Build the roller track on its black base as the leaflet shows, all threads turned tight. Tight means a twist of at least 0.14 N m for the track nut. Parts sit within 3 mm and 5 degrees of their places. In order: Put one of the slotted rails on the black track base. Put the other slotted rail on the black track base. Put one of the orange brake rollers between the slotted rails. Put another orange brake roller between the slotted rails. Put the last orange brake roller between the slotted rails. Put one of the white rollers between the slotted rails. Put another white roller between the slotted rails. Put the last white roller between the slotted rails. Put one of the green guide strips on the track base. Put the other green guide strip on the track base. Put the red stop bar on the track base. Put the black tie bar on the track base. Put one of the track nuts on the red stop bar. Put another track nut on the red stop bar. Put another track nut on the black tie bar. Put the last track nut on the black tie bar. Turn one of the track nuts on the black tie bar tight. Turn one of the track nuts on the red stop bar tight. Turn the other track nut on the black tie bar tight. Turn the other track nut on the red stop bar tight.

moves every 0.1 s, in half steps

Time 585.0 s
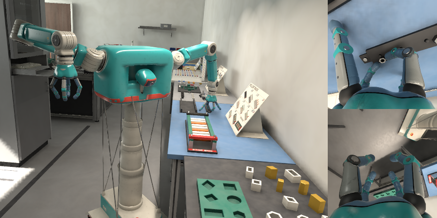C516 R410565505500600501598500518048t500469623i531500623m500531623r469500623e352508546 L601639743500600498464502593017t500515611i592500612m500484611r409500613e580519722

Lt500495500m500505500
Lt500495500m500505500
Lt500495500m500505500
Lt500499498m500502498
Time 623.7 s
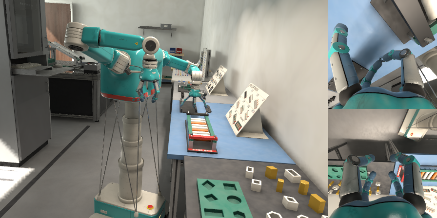C516 R489565516499600501572500569049t500469623i531500623m500531623r469500623e418508518 L559616684500600500493500400008t500511611i586500616m500489611r414500616e555559758

L468486436500538500500
L467486435498536501500
L470486435498536501500
L471488440500534500500
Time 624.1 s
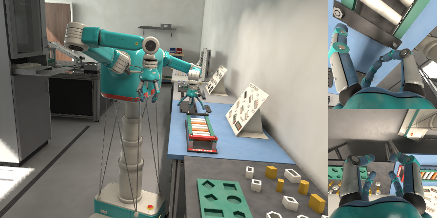C516 R489565516499600501572500569049t500469623i531500623m500531623r469500623e418508518 L553613670499600500466500406008t500511611i586500616m500489611r414500616e561561744

L473492446500532500500
L482504461500522500500
L490514480499510498500
L495512494
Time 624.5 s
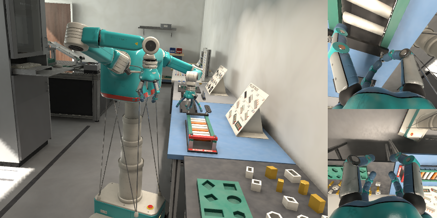C516 R489565516499600501572500569049t500469623i531500623m500531623r469500623e418508518 L549615663500600500454500411008t500511611i586500616m500489611r414500616e563563734

L497504500500502500500
hold
hold
hold
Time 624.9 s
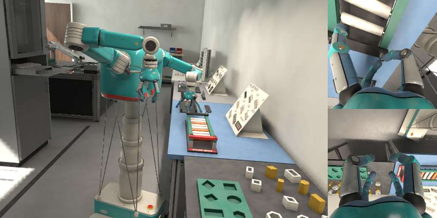C516 R489565516499600501572500569049t500469623i531500623m500531623r469500623e418508518 L549615663500600500453500412008t500511611i586500616m500489611r414500616e563564734

L502500503
L505504504
L502506503
L498506501
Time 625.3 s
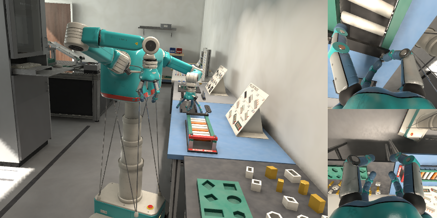C516 R489565516499600501572500569049t500469623i531500623m500531623r469500623e418508518 L550616663500600500453500412008t500510611i586500616m500489612r414500616e563564735

L497508500
L500510500
L500506500
Lm500507496
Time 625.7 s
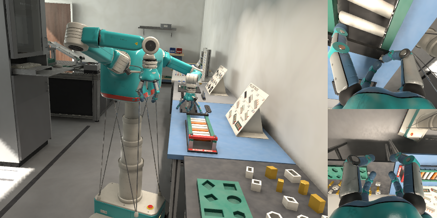C516 R489565516499600501572500569049t500469623i531500623m500531623r469500623e418508518 L550618663500600500453500412007t500509610i586500616m500488612r414500616e563565735

Li500500501r502500501
Lm500507496r503500502
Li499500501m500506497r502500501
Lt500499500i499500500m500502499r499500500
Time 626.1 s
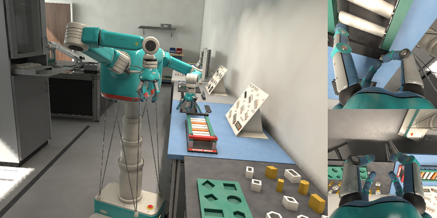C516 R489565516499600501572500569049t500469623i531500623m500531623r469500623e418508518 L550618663500600500453500412007t500509610i586500616m500488612r416500617e563565735

Lt500501500i500500499m500499500r498500499
Lt500502500m500497500
Lt500504500m500496500
Lt500505500m500495500
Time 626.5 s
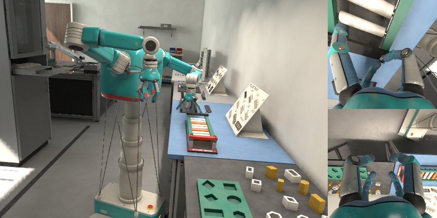C516 R489565516499600501572500569049t500469623i531500623m500531623r469500623e418508518 L550618663500600500453500412013t500512610i586500615m500486612r414500616e562565735

Lt500507501i504500497m500495499r495500496
Lt500505501i505500497r492500494
Li508500495r492500494
hold
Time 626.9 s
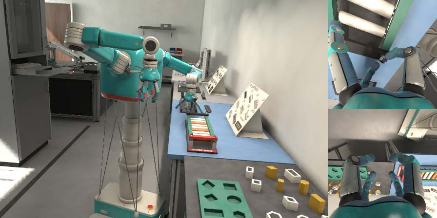C516 R489565516499600501572500569049t500469623i531500623m500531623r469500623e418508518 L550618663500600500453500412022t500518611i593500611m500482611r407500611e562565735

Li504500497r496500497
Li502500498
hold
hold
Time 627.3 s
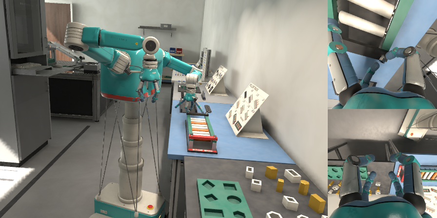C516 R489565516499600501572500569049t500469623i531500623m500531623r469500623e418508518 L550618663500600500453500412023t500518611i595500609m500481611r404500609e562565735

L498498501498498501500t500503501m500497500
L498496501494498502500
L498496501491498504500t500502500m500498500
L498496501488498507500
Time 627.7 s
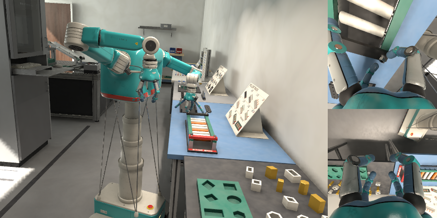C516 R489565516499600501572500569049t500469623i531500623m500531623r469500623e418508518 L550618663497600495455495411028t500521611i596500608m500479611r404500609e562565737

L500498503485498506500
L500498503483496507500
L500496503480496510500
L500496503477496509500
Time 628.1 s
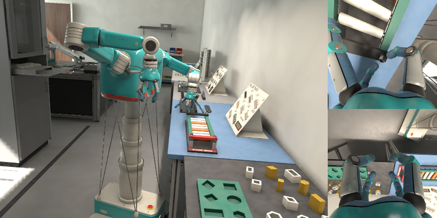C516 R489565516499600501572500569049t500469623i531500623m500531623r469500623e418508518 L550618663492598482458480412028t500521611i596500608m500479611r404500609e559566745

L501498504477496509500
L500498503477496509500
L500498503477496509500
L500498503480496510500
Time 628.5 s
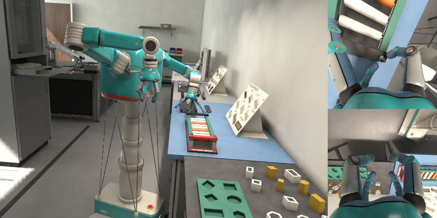C516 R489565516499600501572500569049t500469623i531500623m500531623r469500623e418508518 L550618664486593465462462415028t500521611i596500608m500479611r404500609e554567754

L500498503480496510500
L498500501481496509500
L498500501483496507500
L498498501485498506500
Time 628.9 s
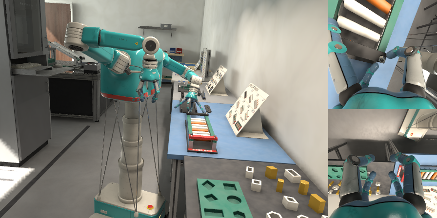C516 R489565516499600501572500569049t500469623i531500623m500531623r469500623e418508518 L550618663481586453467449420028t500521611i596500608m500479611r404500609e549569760

hold
hold
hold
L499500498t500498500m500502499
L500500497t500496498i498500502m500505497r502500502
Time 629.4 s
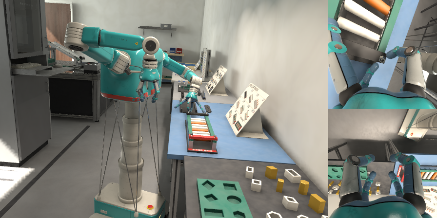C516 R489565516499600501572500569049t500469623i531500623m500531623r469500623e418508518 L550618663480585451468447421027t500520611i596500608m500479611r404500609e548569761

Lt500495500i501500500m500505500r500500499
Lm500504501
Lt500497501m500503501r499500499
Lt500497500m500505500
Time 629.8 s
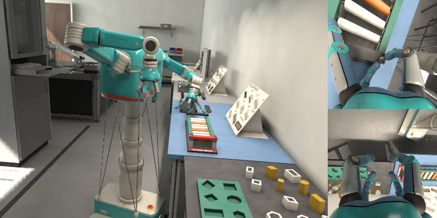C516 R489565516499600501572500569049t500469623i531500623m500531623r469500623e418508518 L550618663480585451468447421017t500515611i597500608m500484611r406500611e548569761

Lt500496500m500505500
Lt500496500m500505500
Lt500496500m500505500
Lt500500499m500501499
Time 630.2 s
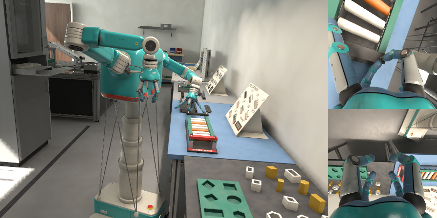C516 R489565516499600501572500569049t500469623i531500623m500531623r469500623e418508518 L550618663480585451468447421009t500512612i597500608m500489612r405500610e548569761

Lt500498498i498500502m500504497r500500499
Lt500497497i495500504m500505496r503500502
Li495500504r505500504
Li495500504r504500503
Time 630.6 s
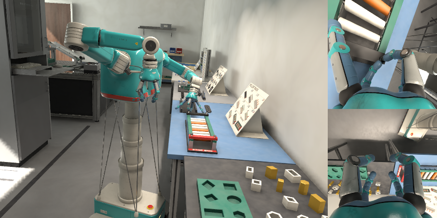C516 R489565516499600501572500569049t500469623i531500623m500531623r469500623e418508518 L550618663480585451468447421008t500512611i592500612m500489611r410500614e548569761

Li495500504
Li495500504r501500500
Li494500504
L500498500508500497500
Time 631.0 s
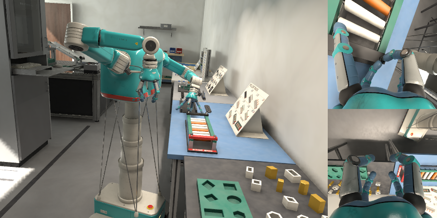C516 R489565516499600501572500569049t500469623i531500623m500531623r469500623e418508518 L550618663480585451468447421008t500512611i587500616m500489611r416500618e548569761

L499498498517502493500
L499498498523504491500i496500502r497500498
L498498497525506490500m500504498
L496498495523506488500t500499500i496500502
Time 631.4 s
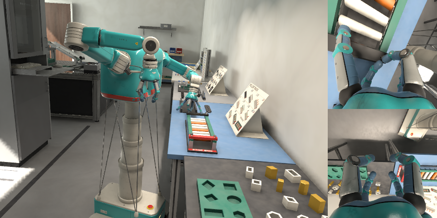C516 R489565516499600501572500569049t500469623i531500623m500531623r469500623e418508518 L550618663485592465463462415003t500509609i582500619m500492609r416500618e553568755

L496496495519504491500i497500502
hold
hold
L498498501500500500500i499500500
